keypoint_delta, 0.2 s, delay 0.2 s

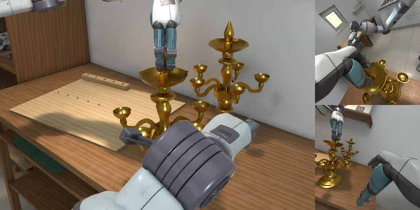R 96 386 567, 3 86 52, 65 -41 64, 119, tips 21 -14 152, 30 130 154, 6 130 155. L 9 295 895, 0 100 -1, -9 1 100, 35, tips 22 -30 153, 34 -86 155, 9 -86 155. Base. Camera 664, -1 42 91, 100 3 0

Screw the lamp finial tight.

R500500499500501500500501501t500500500i500500500m500500500 L496500500473500478537498517t500500500i500499500m500500500 B500500500
